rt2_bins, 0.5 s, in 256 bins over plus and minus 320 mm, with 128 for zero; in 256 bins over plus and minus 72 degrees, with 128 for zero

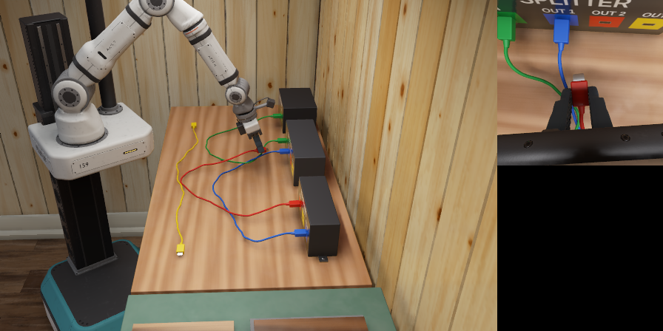R 360 502 82, 13 31 -94, 91 -41 -1, 20. Base. Camera 1619 -412 935, -71 49 -51, 57 82 0

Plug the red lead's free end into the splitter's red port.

0 146 140 120 129 128 116 255 128 128 128
